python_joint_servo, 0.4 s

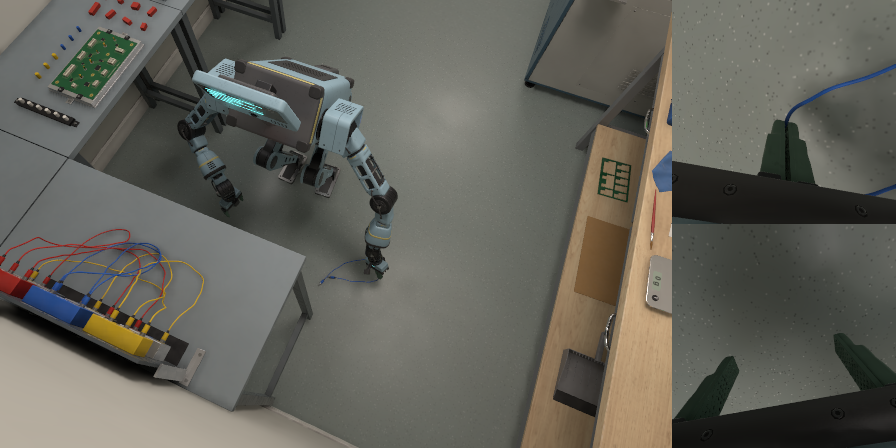R joints 65 42 -72 95 33 -63 -21, 396 -240 151, 0 0 -100, -98 18 -1, 100. L joints 75 50 -97 51 18 -23 -127, 426 579 84, 26 35 -90, -29 -86 -42, 1. Torso joints 45. Base. Camera 1050 619 2174, -35 -16 -92, -39 92 0
right.servo_j([1.142, 0.733, -1.251, 1.650, 0.579, -1.106, -0.374])
right.gripper.move(0.100)
left.servo_j([1.304, 0.864, -1.697, 0.899, 0.315, -0.396, -2.223])
left.gripper.move(0.001)
torso.move(0.045)
base.move(0.000, 0.000, 0.000)

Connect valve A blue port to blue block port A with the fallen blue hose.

left.servo_j([1.250, 0.768, -1.677, 0.789, 0.275, -0.368, -2.181])
left.gripper.move(0.000)
